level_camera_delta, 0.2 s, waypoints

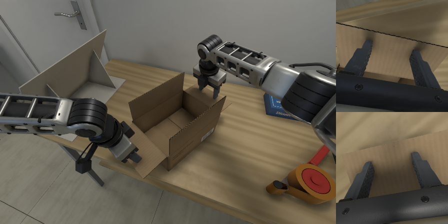R 164 441 500, 18 97 18, 69 0 -73, 60. L -112 443 236, 19 97 18, -69 0 72, 60. Base. Head 0 49. Camera 561, 0 75 66, 100 0 0

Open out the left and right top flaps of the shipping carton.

R500521500500500499500 L501522501499500501500 B500500500
